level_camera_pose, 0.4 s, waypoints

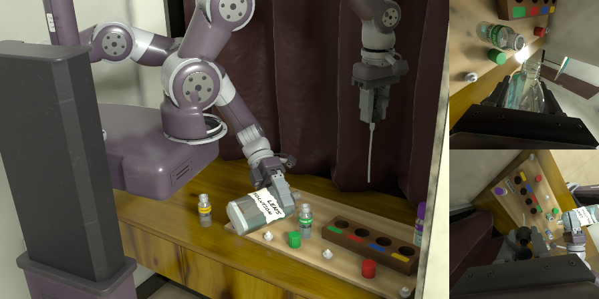R 312 430 1070, -1 100 -1, -89 -1 -45, 30. L 99 647 1037, 29 56 -78, 28 -82 -49, 56. Base. Camera 770, -3 42 91, 100 6 0
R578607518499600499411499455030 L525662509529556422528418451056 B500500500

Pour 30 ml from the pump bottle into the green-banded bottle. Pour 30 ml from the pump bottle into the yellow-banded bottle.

R578607518499600499411499455024 L516661512528556422528418451046
